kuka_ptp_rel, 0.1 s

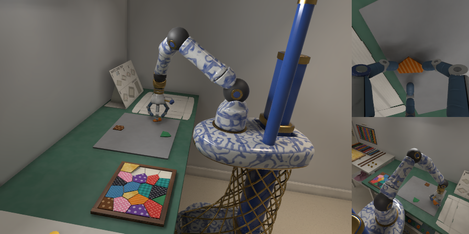R joints 16 51 -41 105 49 44 -110, 378 -328 27, 1 2 -100, 90 43 2, 55, tips 0 -36 137, 31 18 137, -31 17 136. Torso joints 548. Base. Camera 458 964 594, -13 -91 -40, -99 11 9

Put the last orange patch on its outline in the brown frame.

PTP_REL {A1 0.42, A2 0.13, A3 0.31, A4 -0.33, A5 -0.12, A6 0.35, A7 -0.54}
GRIP(55.0)
